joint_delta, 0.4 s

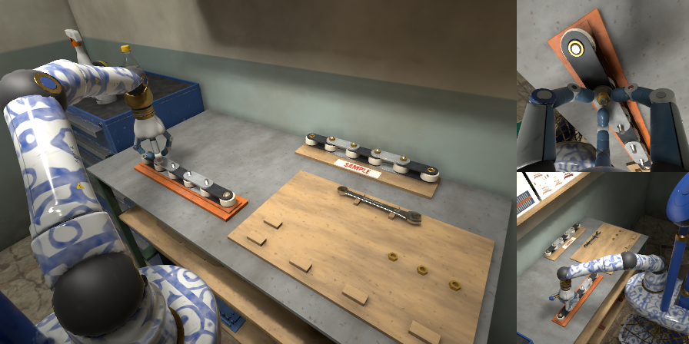R joints -76 49 -47 74 35 71 85, 422 427 60, 1 0 -100, 55 -84 0, 27, tips 0 -22 132, 19 10 133, -18 11 133. Torso joints 473. Base. Camera 29 -342 542, 61 54 -58, 63 -78 -7

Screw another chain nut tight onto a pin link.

R512422501588455481373500t500500500i501500500m500500500 B500500500
